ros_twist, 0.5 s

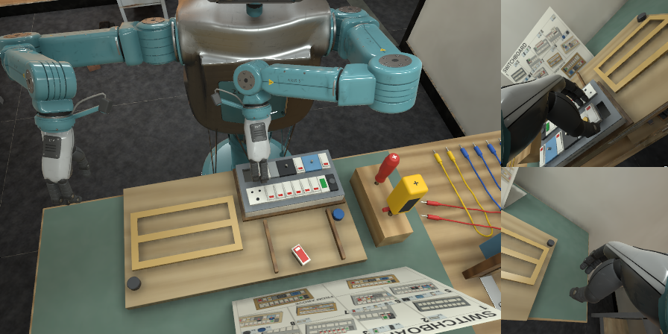R 456 -399 194, 0 0 -100, 97 -26 0, 44, tips 15 17 124, 21 76 126, 5 76 125. L 389 -23 102, 0 0 -100, -99 -11 0, 50, tips 15 -14 124, 21 -79 125, 4 -79 125. Camera 842 -78 854, -51 5 -86, 9 100 0

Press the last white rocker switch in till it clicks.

right_twist: {linear: {x: 0.000, y: 0.000, z: 0.000}, angular: {x: 0.00, y: 0.00, z: 0.00}}
right_gripper: {position: 0.044}
right_thumb: {thumb_x: 0.000, thumb_y: 0.000, thumb_z: 0.000}
right_index: {index_x: 0.000, index_y: 0.000, index_z: 0.000}
right_middle: {middle_x: 0.000, middle_y: 0.000, middle_z: 0.000}
left_twist: {linear: {x: -0.055, y: -0.005, z: -0.003}, angular: {x: 0.00, y: 0.00, z: 0.00}}
left_gripper: {position: 0.050}
left_thumb: {thumb_x: 0.000, thumb_y: 0.000, thumb_z: 0.000}
left_index: {index_x: 0.000, index_y: 0.000, index_z: 0.000}
left_middle: {middle_x: 0.000, middle_y: 0.000, middle_z: 0.000}
